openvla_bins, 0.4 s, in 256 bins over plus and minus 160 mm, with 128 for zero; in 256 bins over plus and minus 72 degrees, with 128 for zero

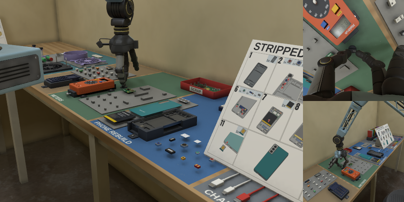R -114 -95 1395, 2 95 31, 16 -31 94, 11, tips 0 -18 176, 30 122 159, 0 16 178, -30 124 157. Camera 390, -2 -95 -32

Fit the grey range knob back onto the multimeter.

129 132 129 128 128 128 20 128 128 128 128 128 128 128 128 128 128 128 128
